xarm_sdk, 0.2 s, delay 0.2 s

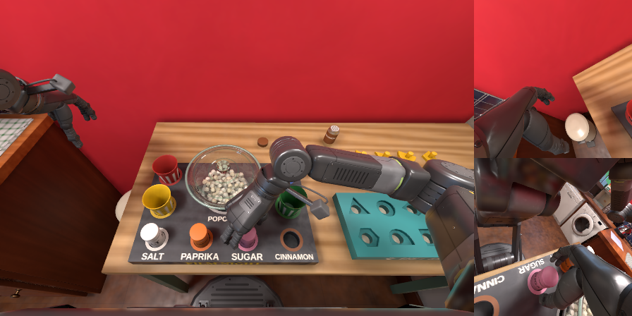R 230 -23 977, 0 0 -100, -59 80 0, 66, tips 15 6 125, 24 87 125, 6 87 126, -10 40 61, -22 40 55. L 451 401 1108, 0 0 -100, -99 -17 0, 86, tips 15 3 125, 24 -98 125, 6 -97 125, -10 -40 66, -21 -39 59. Base. Head 0 52. Camera 67 2 1472, 62 0 -78, 0 -100 0
right.set_servo_cartesian([229.9, -22.8, 976.6, -179.8, 0.0, -143.5])
right.set_gripper_position(585)
right.move_thumb(14.7, 6.3, 124.5)
right.move_index(24.2, 87.5, 125.3)
right.move_middle(6.2, 87.3, 125.8)
right.move_ring(-9.7, 40.0, 61.5)
right.move_little(-21.5, 39.7, 55.4)
left.set_servo_cartesian([451.1, 400.6, 1108.5, 179.8, -0.2, -80.1])
left.set_gripper_position(760)
left.move_thumb(14.8, 3.4, 124.5)
left.move_index(24.1, -97.6, 125.0)
left.move_middle(6.0, -97.2, 125.4)
left.move_ring(-10.0, -40.3, 66.1)
left.move_little(-21.3, -39.2, 59.3)
base.move(0.0, 0.0, 0.0)
head.move(0.0, 51.6)

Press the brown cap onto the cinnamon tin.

right.set_servo_cartesian([229.7, -22.6, 983.9, -179.8, 0.0, -143.5])
right.set_gripper_position(587)
right.move_thumb(14.8, 5.9, 124.5)
right.move_index(24.2, 88.0, 125.2)
right.move_middle(6.1, 87.6, 125.8)
right.move_ring(-9.7, 40.1, 65.4)
right.move_little(-20.7, 38.6, 59.0)
left.set_servo_cartesian([451.1, 400.4, 1108.5, 179.8, -0.2, -80.1])
left.set_gripper_position(756)
left.move_thumb(14.4, 3.5, 124.5)
left.move_index(23.7, -97.2, 125.3)
left.move_middle(6.0, -97.4, 125.4)
left.move_ring(-10.0, -40.4, 66.0)
left.move_little(-21.0, -39.2, 59.2)
